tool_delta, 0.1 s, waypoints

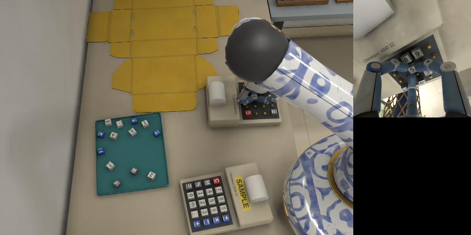R 192 937 567, 0 100 0, 85 0 53, 17, tips 0 -17 132, 13 7 132, -15 8 132. Base. Camera 974, -4 88 48, 100 4 0

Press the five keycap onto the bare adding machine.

R500500500500501499485t500502499i498499499m502498499 B500500500
